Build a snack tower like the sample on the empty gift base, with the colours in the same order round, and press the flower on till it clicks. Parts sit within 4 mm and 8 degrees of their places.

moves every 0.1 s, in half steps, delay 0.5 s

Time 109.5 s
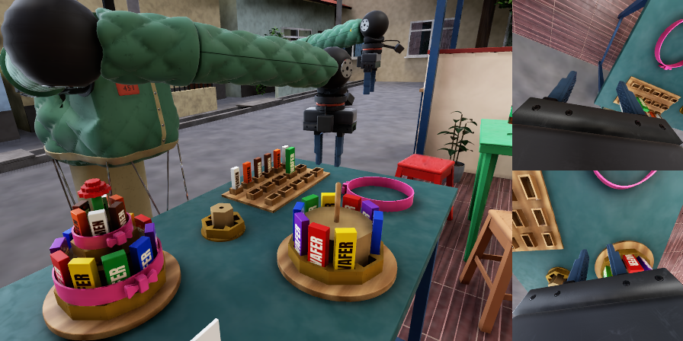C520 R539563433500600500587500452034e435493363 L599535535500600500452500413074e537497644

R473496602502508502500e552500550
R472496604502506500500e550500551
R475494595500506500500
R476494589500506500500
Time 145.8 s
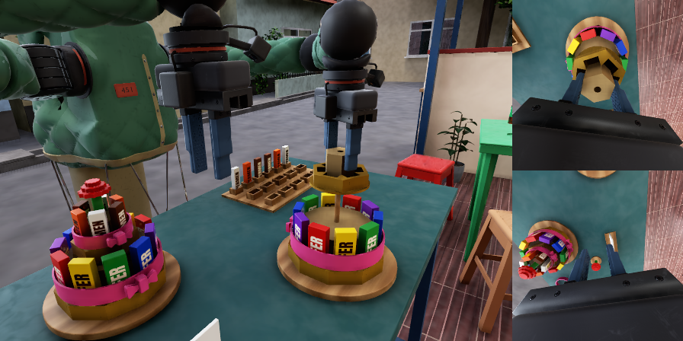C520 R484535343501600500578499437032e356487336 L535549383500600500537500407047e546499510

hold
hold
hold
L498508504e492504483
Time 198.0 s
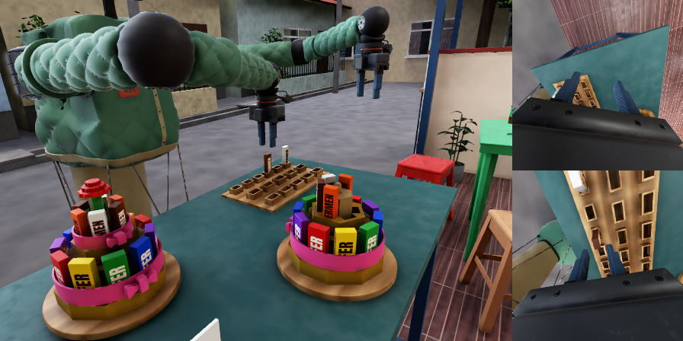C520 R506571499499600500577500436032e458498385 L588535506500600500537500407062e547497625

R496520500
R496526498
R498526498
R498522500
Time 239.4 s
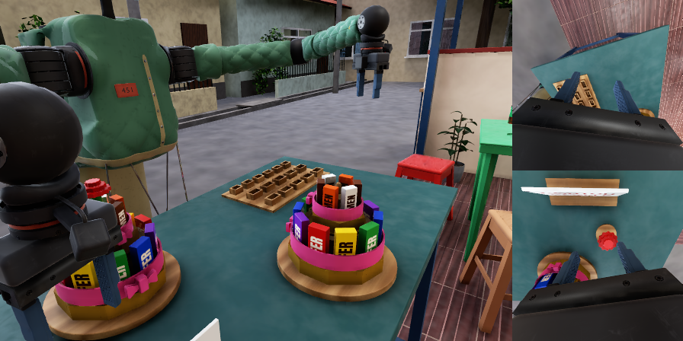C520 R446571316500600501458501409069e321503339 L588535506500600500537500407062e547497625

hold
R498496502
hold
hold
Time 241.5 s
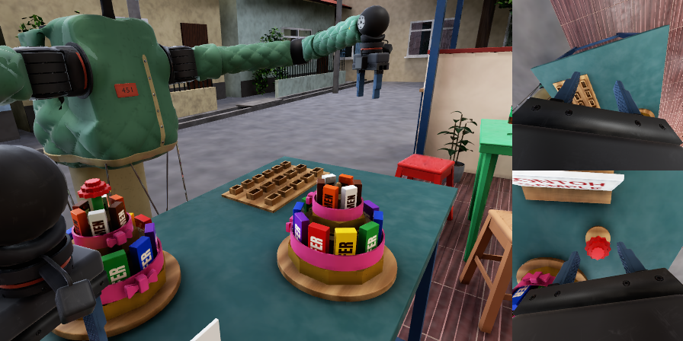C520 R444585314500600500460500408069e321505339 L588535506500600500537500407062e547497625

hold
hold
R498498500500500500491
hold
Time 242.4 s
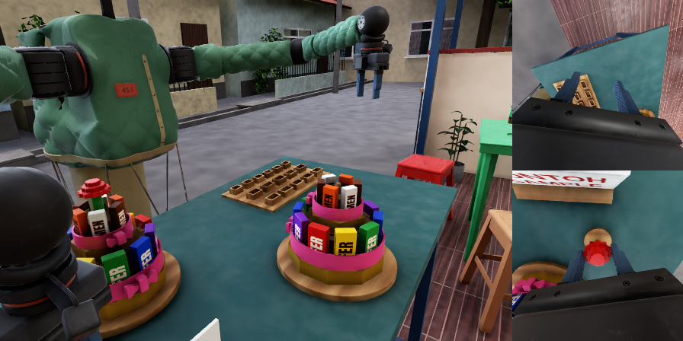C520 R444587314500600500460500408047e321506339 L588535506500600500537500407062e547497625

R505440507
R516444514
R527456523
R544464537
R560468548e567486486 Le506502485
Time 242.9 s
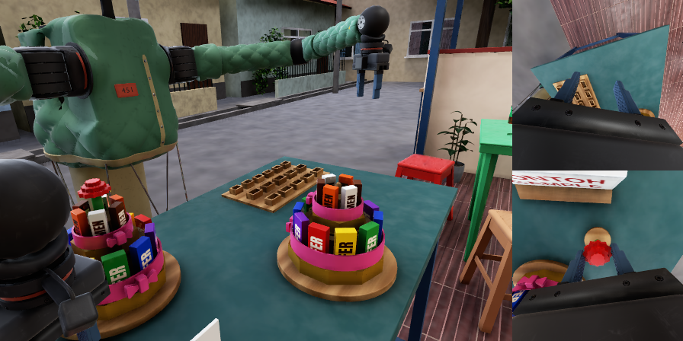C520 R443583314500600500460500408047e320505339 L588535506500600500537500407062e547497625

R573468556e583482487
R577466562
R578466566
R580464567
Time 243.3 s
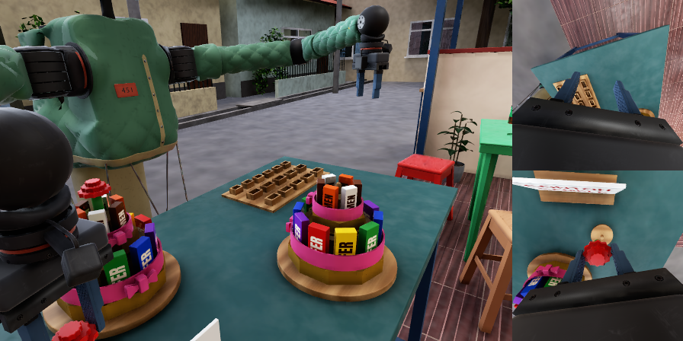C520 R448573317500600500460500408047e325503338 L588535506500600500537500407062e547497625

R580464563
R582464565e602482498
R580466563
R580466563
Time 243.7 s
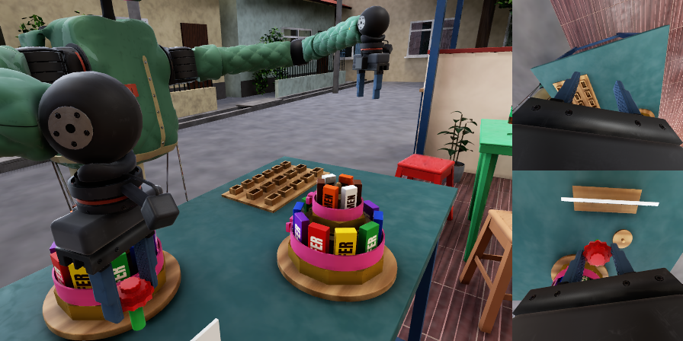C520 R464567329500600500460500408047e339499336 L588535506500600500537500407062e547497625

R580466563
R580464563
R580464565e603486516
R577466562e601482521
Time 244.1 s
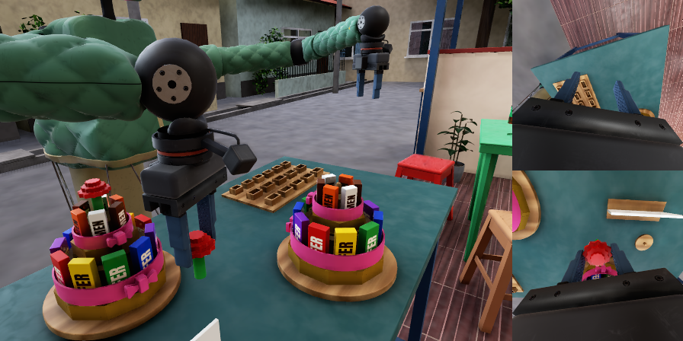C520 R482559343500600500460500408047e357495336 L588535506500600500537500407062e547497625

R580464563
R578466564
R575468560
R573468556
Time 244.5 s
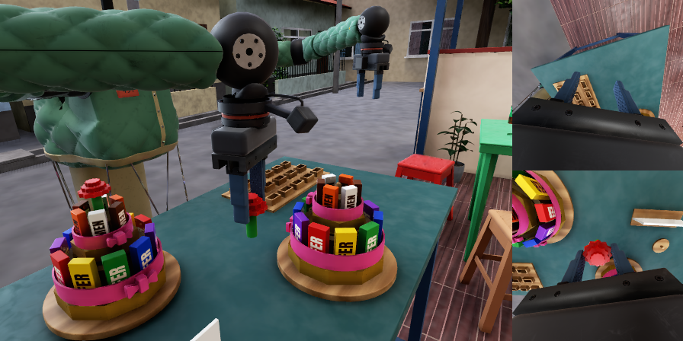C520 R499553356500600500460500408047e376492338 L588535506500600500537500407062e547497626

R562472549
R553476544e578488533
R542484535e564492529
R531494527
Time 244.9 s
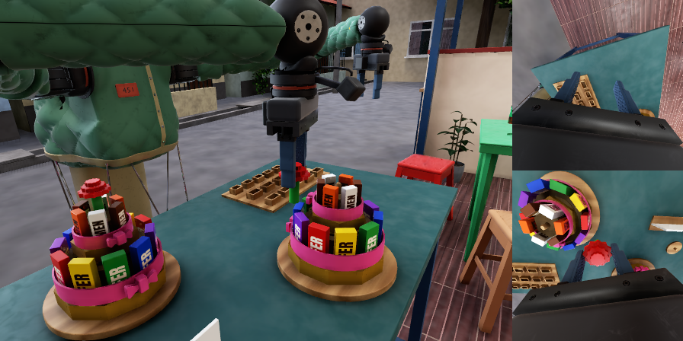C520 R517546370500600500460500408047e395488343 L588535507500600500537500407062e547497626

R518510516
R509518507
R502520504
R498512502
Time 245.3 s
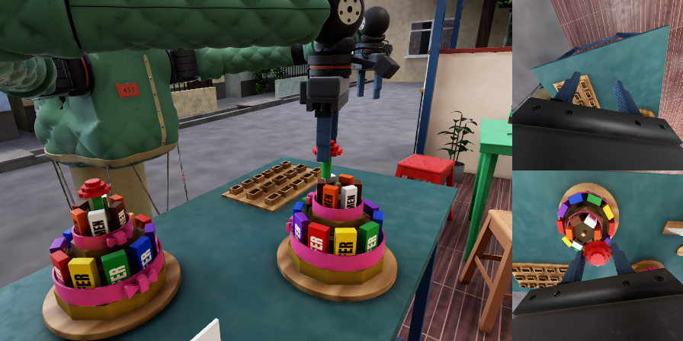C520 R530541380500600500460500408047e408485348 L588535506500600500537500407062e547497626

R498506500
R498500500
hold
R496496500
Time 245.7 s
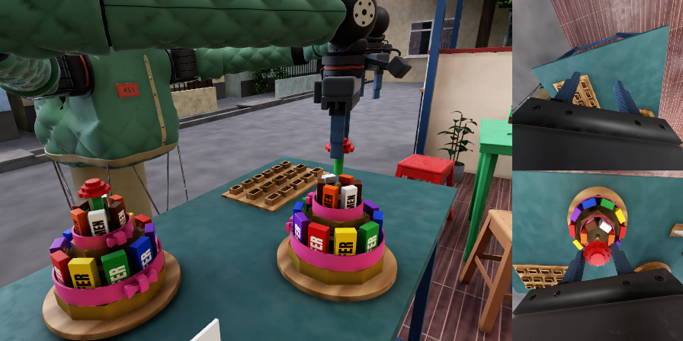C520 R535544383500600500460500408047e412487350 L588535506500600500537500407062e547497626

hold
hold
R496498498
R494498497
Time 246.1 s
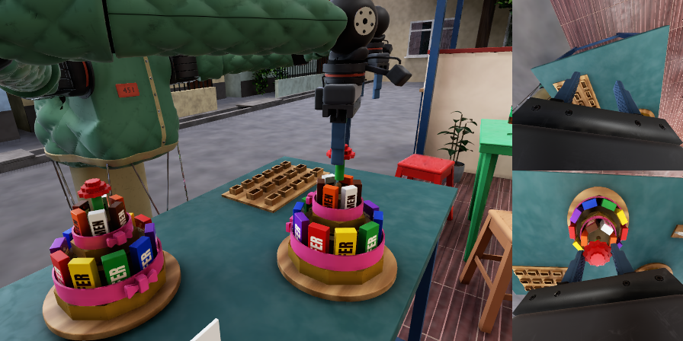C520 R535545384500600500460500408047e412487350 L588535507500600500537500407062e547497626

hold
hold
hold
hold
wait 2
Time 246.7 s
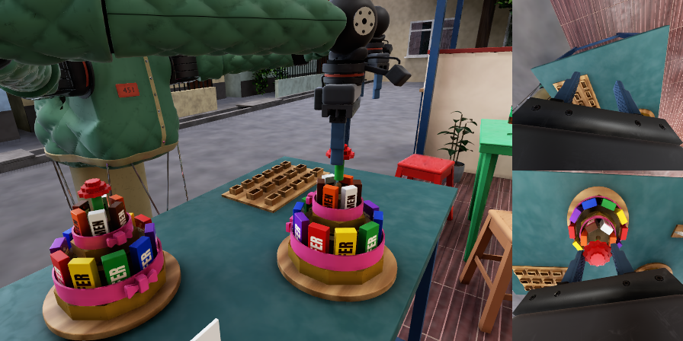C520 R534545383500600500460500408047e411487350 L588535506500600500537500407062e547497626

R498498500
R498502500
R498506500
R498508500
R498508500
R496508498
R496496500
hold
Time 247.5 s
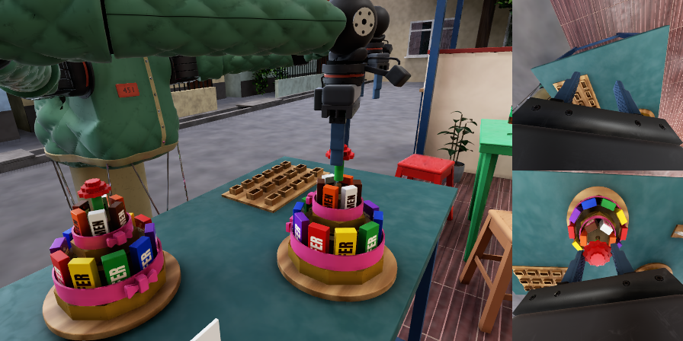C520 R535546383500600500460500408047e412488350 L588535506500600500537500407062e547497626

R498492500
hold
hold
hold
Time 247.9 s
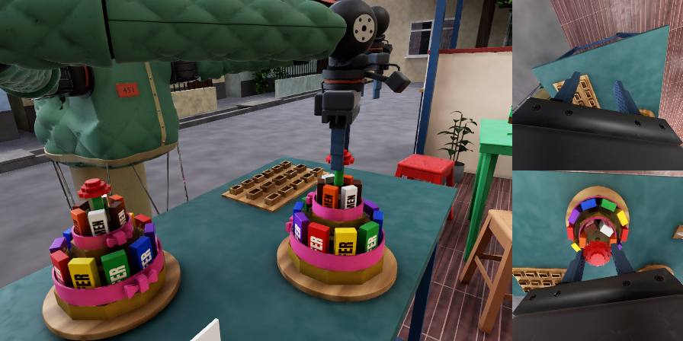C520 R535548383500600500460500408047e412489350 L588535506500600500537500407062e547497626

R496492500
R496486500
R496486500
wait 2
R498498498
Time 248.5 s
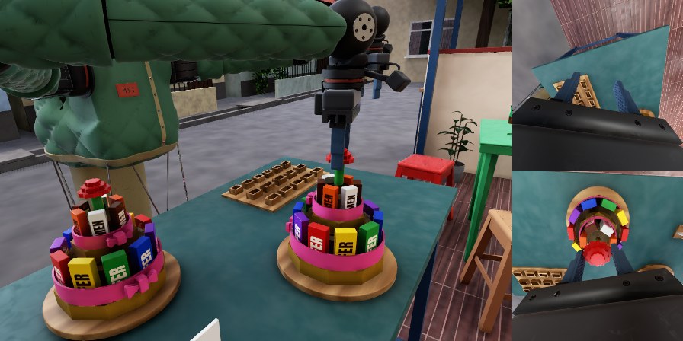C520 R535547383500600500460500408047e412488350 L588535506500600500537500407062e547497626

hold
hold
hold
hold
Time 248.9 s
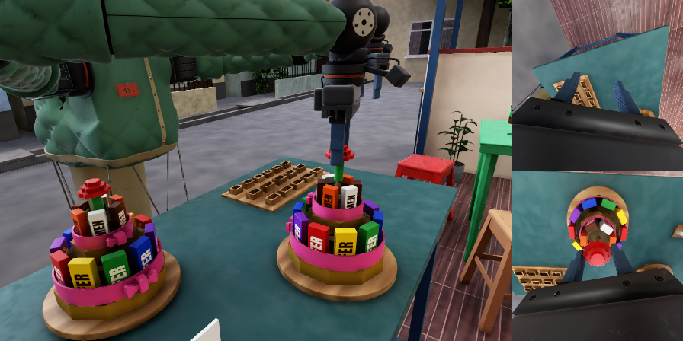C520 R535546383500600500460500408047e412488350 L588535507500600500537500407062e547497626

hold
R496500500
R496504500
R496506500
R498506498
R498506498
R498508500
R496508500
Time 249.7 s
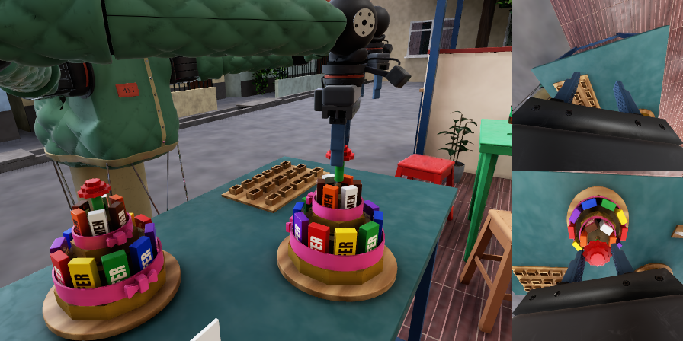C520 R535546383500600500460500408047e412488350 L588535506500600500537500407062e547497626

R496508500
R496508500500500500500
R498506500
R498504500
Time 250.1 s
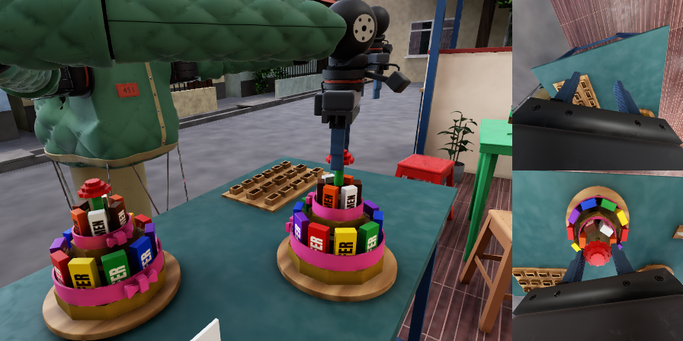C520 R535548383500600500460500408047e412489350 L588535506500600500537500407062e547497626

hold
hold
hold
R496500500
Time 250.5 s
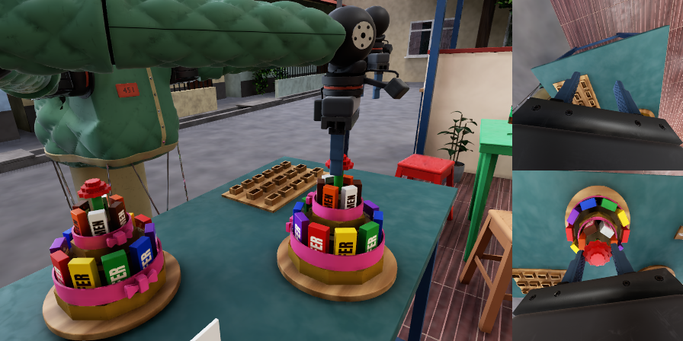C520 R535551383500600500460500408047e412490349 L588535506500600500537500407062e547497626

R496506500
R496508500
R498510500
R498512500
R498514500
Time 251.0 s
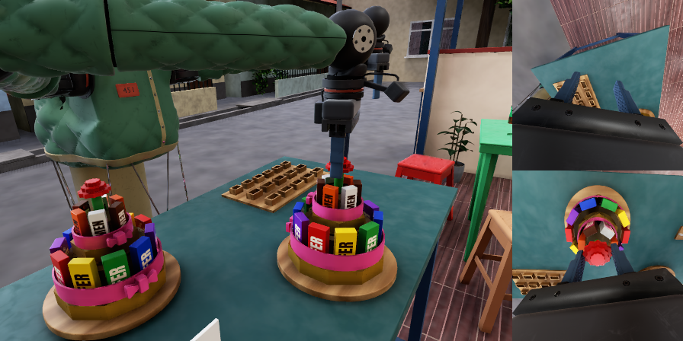C520 R535551383500600500460500408047e412490349 L588535506500600500537500407062e547497626

hold
R498516500
hold
hold
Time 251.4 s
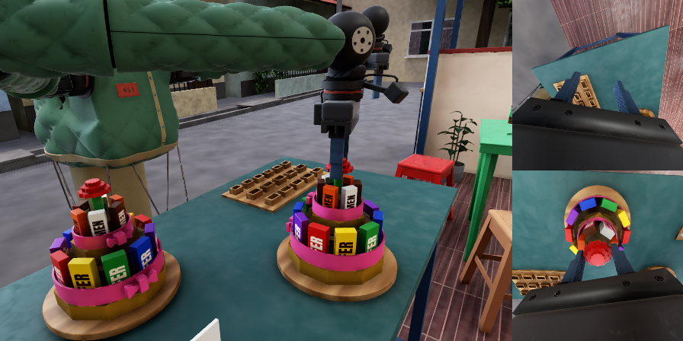C520 R535552383500600500460499408047e412491350 L588535507500600500537500407062e547497625

hold
R496510500
R496504500
R496500500
R496496500
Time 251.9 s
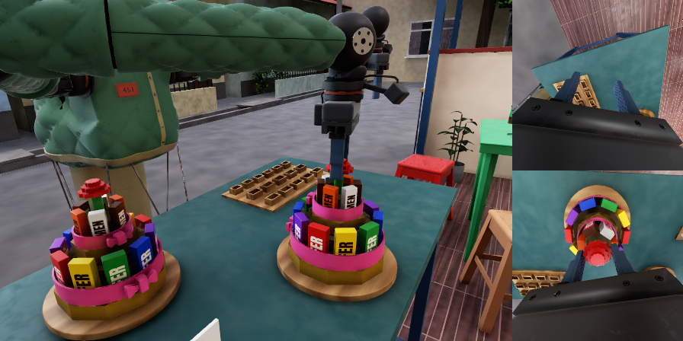C520 R535552383500600500460500408047e412491350 L588535506500600500537500407062e547497625

hold
R496494502
hold
hold
R496496500
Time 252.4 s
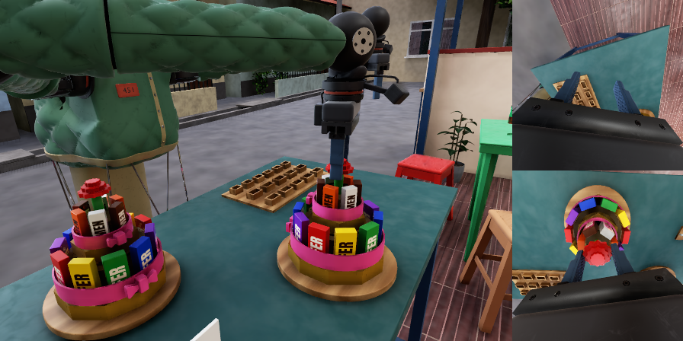C520 R535552383500600500460500408047e412491349 L588535506500600500537500407062e547497625

hold
hold
hold
R496496500500500500515
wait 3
R498492500
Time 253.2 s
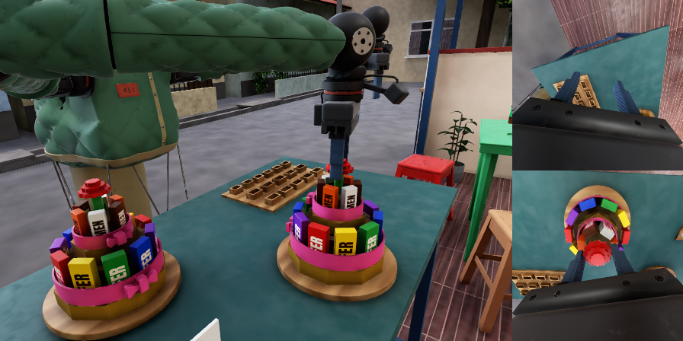C520 R535552383500600500460500408047e412491349 L588535507500600500537500407062e547497626

R498478500
R496460500
R492442501
R485436506
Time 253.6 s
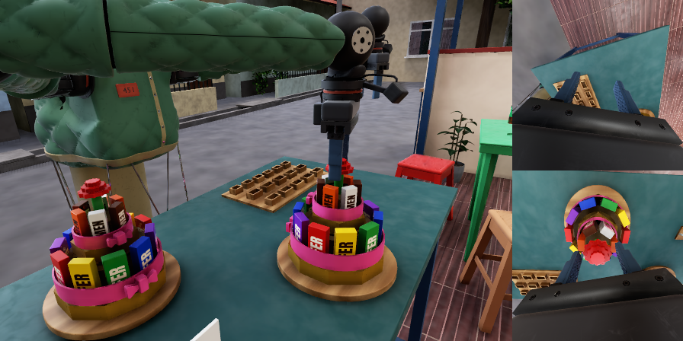C520 R534552383500600500460500408062e412491349 L588535507500600500537500407062e547497626

R471438513
R454444519
R439448527
R429456532
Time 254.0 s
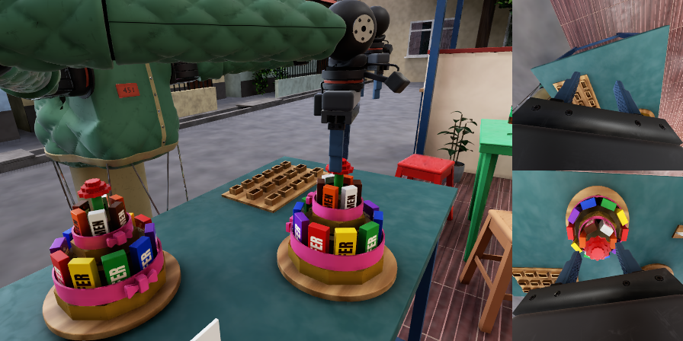C520 R534545383500600500460500408062e411488349 L588535506500600500537500407062e547497626

R433462532e471486491
R441466527e475488493
R450472522e479490494
R462478516
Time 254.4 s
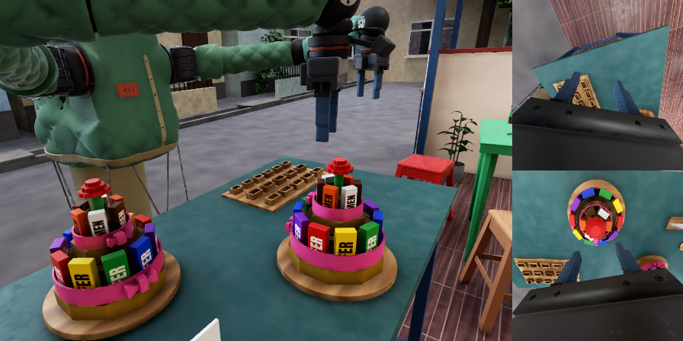C520 R526533387500600499460500408062e405482347 L588535506500600500537500407062e547497626

R473484511
R483490506
hold
hold
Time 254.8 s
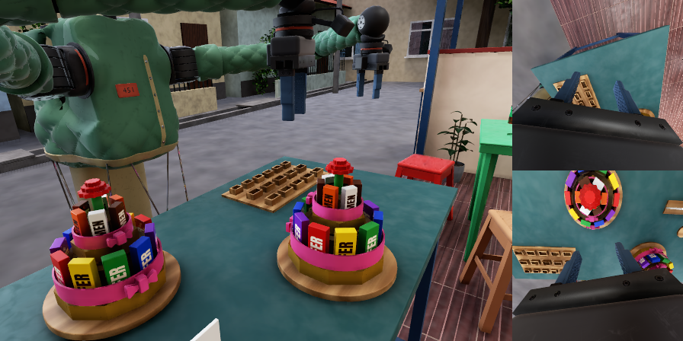C520 R513526393500600499460500408062e396478345 L588535507500600500537500407062e547497626

hold
R496498500
hold
R496498500
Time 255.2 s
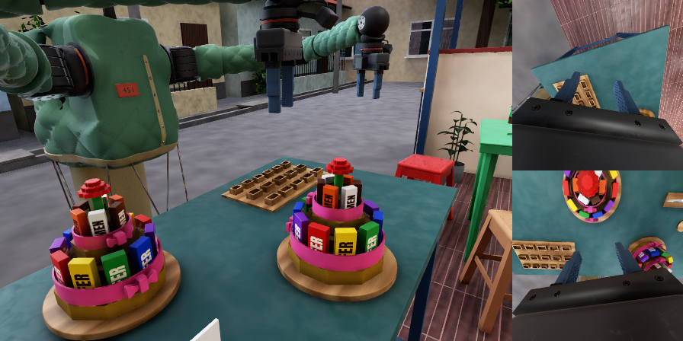C520 R510524395500600500460500408062e394477344 L588535506500600500537500407062e547497625

hold
hold
hold
hold
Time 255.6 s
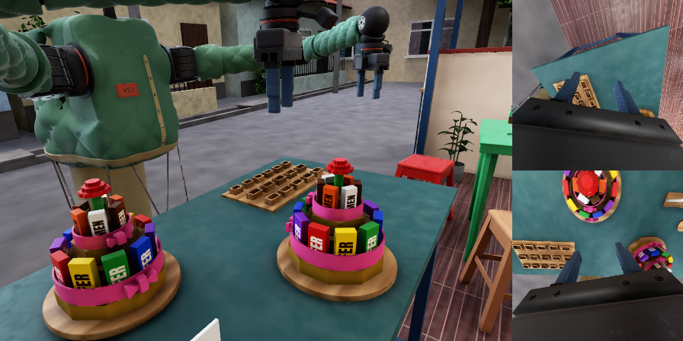C520 R510524395500600500460500408062e394477344 L588535506500600500537500407062e547497625

hold
hold
hold
hold
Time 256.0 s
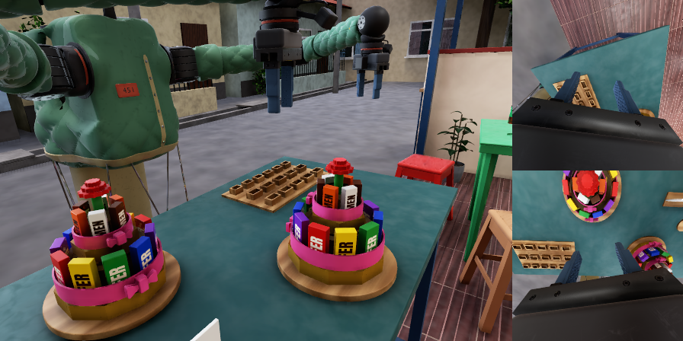C520 R510524395500600500460500408062e394477344 L588535506500600500537500407062e547497626

done
